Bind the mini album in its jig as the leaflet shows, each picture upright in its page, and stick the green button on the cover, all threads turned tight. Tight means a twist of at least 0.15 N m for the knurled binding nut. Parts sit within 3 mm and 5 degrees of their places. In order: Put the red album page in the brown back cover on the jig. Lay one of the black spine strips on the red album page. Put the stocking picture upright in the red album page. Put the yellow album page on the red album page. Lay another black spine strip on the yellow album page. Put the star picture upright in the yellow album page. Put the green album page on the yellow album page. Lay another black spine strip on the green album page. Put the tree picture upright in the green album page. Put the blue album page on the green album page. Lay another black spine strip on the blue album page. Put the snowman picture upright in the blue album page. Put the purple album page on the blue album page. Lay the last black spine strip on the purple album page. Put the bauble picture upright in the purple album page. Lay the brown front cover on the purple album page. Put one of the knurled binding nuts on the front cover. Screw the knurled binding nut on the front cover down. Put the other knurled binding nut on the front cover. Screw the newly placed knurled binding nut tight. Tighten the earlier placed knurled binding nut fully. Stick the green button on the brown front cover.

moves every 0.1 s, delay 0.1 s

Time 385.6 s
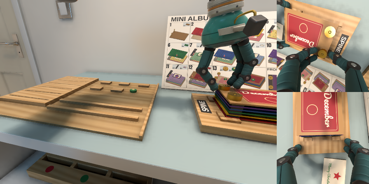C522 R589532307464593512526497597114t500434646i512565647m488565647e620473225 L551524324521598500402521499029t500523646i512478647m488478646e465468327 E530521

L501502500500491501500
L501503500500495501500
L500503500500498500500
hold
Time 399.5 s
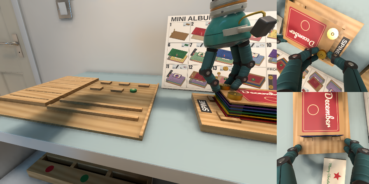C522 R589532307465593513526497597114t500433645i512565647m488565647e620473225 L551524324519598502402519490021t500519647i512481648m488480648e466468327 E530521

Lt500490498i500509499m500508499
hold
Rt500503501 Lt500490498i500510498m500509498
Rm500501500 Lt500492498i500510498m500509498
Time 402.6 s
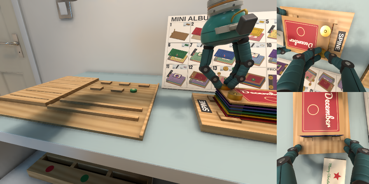C521 R585527308465593512526497597114t500434645i512565647m488565647e616468227 L547518326520598497404520520007t500512647i512489648m488488648e462463328 E530521

hold
hold
Rt500502501 L501507499500507502500
L501508499500513502500
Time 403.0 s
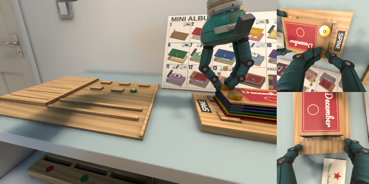C521 R585527309465593512526497597114t500434645i512565647m488565647e616468227 L547518326519598496405520524008t500513647i512488648m488487648e462463328 E530521

L502508499500515501500
L501508499500514501500
L501508498500509501500
hold
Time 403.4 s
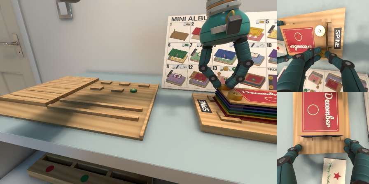C521 R585527308465593512526497597114t500434646i512565647m488565647e616468227 L547518327519598492411520540009t500513647i512488648m488487648e463464328 E530521

hold
L502508498500507502500
L502508499500513502500
L502508498500515501500
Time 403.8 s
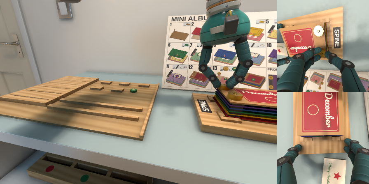C521 R585527308465593512526497597114t500434646i512565647m488565647e616468227 L547518327518598491415520548009t500513647i512488648m488487648e463464328 E530521

L501508498500514501500
L501508498500509501500
hold
L501508497500502502500
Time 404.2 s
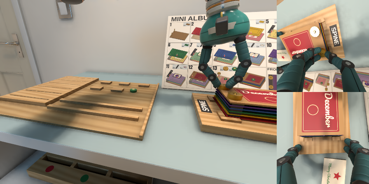C521 R585527308465593512526497597114t500434646i512565647m488565647e616468227 L547518327517598489421520558009t500513647i512488648m488487648e464465328 E530521

hold
hold
L501504497t500485494i500512496m500512496e502497499
L501501497t500499500i500501500m500501500
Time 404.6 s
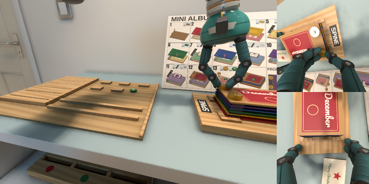C521 R585527308465593512526497597114t500434646i512565647m488565647e616468227 L547518327516598489421520558009t500514647i512488648m488487648e464464327 E530521

Rt500502500 L501500497t500502500i500499500m500498500
Lt500502500i500497500m500497500
L501501499500500500500t500502499i500495500m500495500
L501501500500497500500t500505498i500492499m500492499
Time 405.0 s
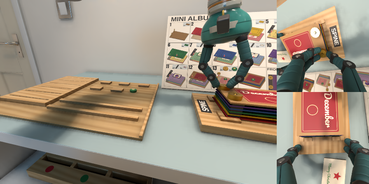C522 R589532307465593512526497597114t500433645i512565647m488565647e620473225 L551522324516598489421519559016t500518648i512486648m488485648e468468326 E530521

L500501500500493500500t500509498i500490499m500489499
Rt500503501 L500501500500491500500t500507498i500493499m500494499
L500502500500488500500t500503499
L500502500499486500500t500499500i500499500m500501500
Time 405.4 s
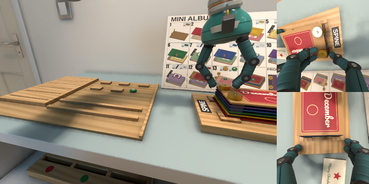C522 R589532307465593513526497597114t500433645i512565647m488565647e620473225 L551523324517598491414519547032t500525645i512477647m488476647e467468326 E530521

L500501500499486500500
L500501500500486500500
L500501500500486500500
L500501500500486500500
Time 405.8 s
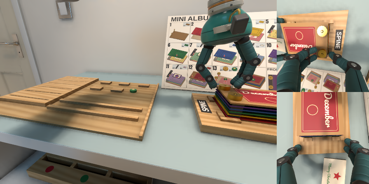C522 R589532307465593513526497597114t500433645i512565647m488565647e620473225 L551523324519598494407519530030t500524646i512477647m488477647e467468326 E530521

Rm500501500 L500502500500486500500
Rt500504502 L501502500499486500500i500501500
L501501500499486500500e500496500
Rm500499500 L500501499500486500500
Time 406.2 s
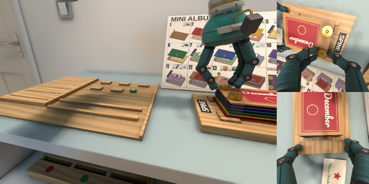C522 R589532307464593512526497597114t500434646i512565647m488566647e620473225 L551523324519598498402519507030t500524646i512477647m488477647e466468326 E530521

Rm500499500 L500501499500487500500
L500502500499489500500
L500504500500493500500
L500505500500497501500
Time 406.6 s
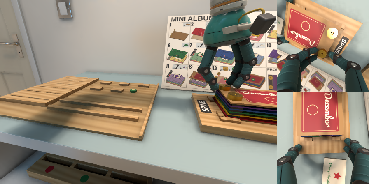C522 R589532306464593512526497597114t500434646i512565647m488565647e620473225 L551524324519598502402520491029t500524646i512478647m488477647e466467326 E530521

Rt500503500
L501502500500500500500
hold
hold
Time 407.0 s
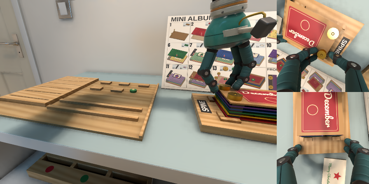C522 R589532306465593512526497597114t500434645i512565647m488565647e620473225 L551525324519598502402519490029t500524646i512478647m488477647e466468326 E530521

L500500501
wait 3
Lt500494500i500506500m500506500
hold
Lt500494500i500506500m500506500
Lt500494500i500506500m500507500
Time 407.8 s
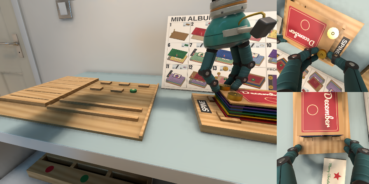C522 R589532306465593512526497597114t500434645i512565647m488565647e620473225 L551525324519598502402519490021t500519647i512482648m488481648e466468326 E530521

Lt500493499i500507499m500507499
Lt500492499i500508499m500508499
Rt500504501 Lt500491499i500508499m500509499
Li500509498m500510498
Lt500490498i500510498m500511498
Lt500489498i500511498m500512498
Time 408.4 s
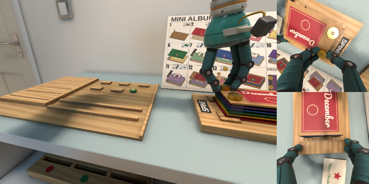C522 R589532306465593512526497597114t500434645i512565647m488565647e620473225 L551524324519598502402519490019t500519648i512483650m488482650e466467326 E530521

Lt500488497
Rt500504502 Lt500487497i500512497m500514497
Lt500488496i500511496m500512496
Lt500478491i500519493m500520492
Rt500503501 Lt500470485i500525489m500526488
Lt500467483i500528487m500529487
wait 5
Rt500502500
L501504500500503500500
L501504500500508500500
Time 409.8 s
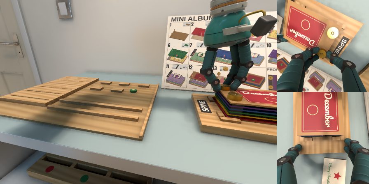C522 R589532306464593512526497597114t500434646i512565647m488565647e620473225 L551524324519598502402519490012t500514647i512485649m488485649e466467326 E530521

L501503500500512500500t500476487i500523489m500521489
L501506500499513500500
L502508499499513500500
R500505500501500500500 L504509499500514499500t500481491m500522489
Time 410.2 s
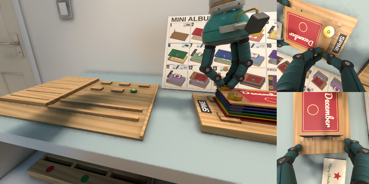C521 R585527308465593512526497597113t500434646i512565647m488565647e616468227 L547518326518598499402518505000t500505642i512487649m488488649e462462328 E530521

L504509498500515499500
L504509498499515499500
L505509498499512499500
hold
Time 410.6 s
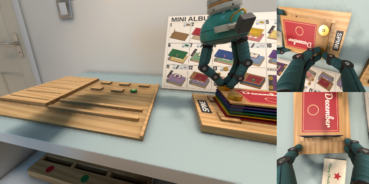C521 R585527308464593512525497597113t500434645i512565647m488565647e616468227 L547518327518598496405519523000t500505642i512487649m488488649e462463328 E530521

hold
hold
L504505497t500485493i500521490m500520490
Rt500501500 L504501497t500498499i500509494m500508494
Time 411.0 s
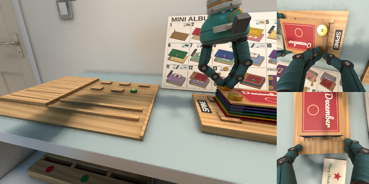C521 R585527308464593512525497597113t500434645i512565647m488565647e616468227 L547518327518598495405519526001t500505642i512487649m488488649e463463328 E530521

L504500497t500513502i500496497m500494497
Lt500518503i500490498m500489498
L502501498500499500500t500518503
Rt500502501 L500502500500496500500t500514502
